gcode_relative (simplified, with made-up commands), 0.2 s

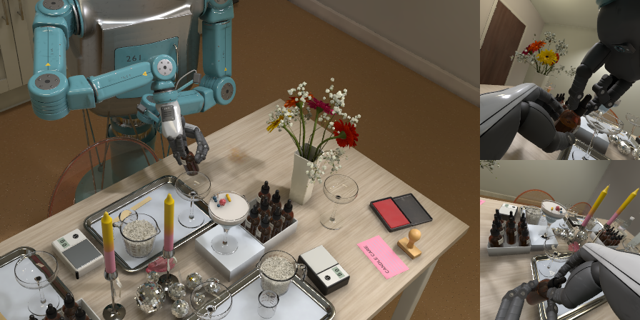R 499 -37 903, 6 30 -95, 87 -48 -10, 8, tips 15 30 124, 16 63 126, 7 45 63. L 496 -17 859, 89 -31 -32, -41 -86 -29, 30, tips 15 -22 124, 21 -68 125, 4 -68 125. Camera 1614 -578 1987, -63 41 -67, 47 88 9

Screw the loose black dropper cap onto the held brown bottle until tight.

T1 G91 G1 X0.0 Y0.0 Z0.0 A0.0 B0.0 C0.0 S9.7
T1 M100 (thumb) -1.0 -4.5 1.0
T1 M100 (index) -0.5 7.0 1.3
T2 G91 G1 X0.0 Y0.0 Z0.0 A0.0 B0.0 C0.0 S15.4
T2 M100 (thumb) 0.5 -1.5 -0.5
T2 M100 (index) -0.1 1.6 -0.5
